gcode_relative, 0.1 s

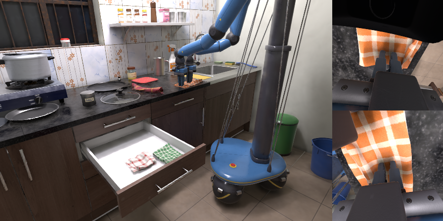R 435 -149 815, -1 5 -100, 84 -54 -4, 12. L 483 -40 815, -5 -1 -100, -85 53 3, 12. Base. Camera 267 1377 1182, 22 -90 -37, -97 -22 -4

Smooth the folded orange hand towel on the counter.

T1 G91 G1 X0.0 Y0.0 Z0.0 A0.0 B0.0 C0.0 S12.1
T2 G91 G1 X-0.5 Y-0.3 Z0.0 A-0.1 B0.1 C0.0 S8.6
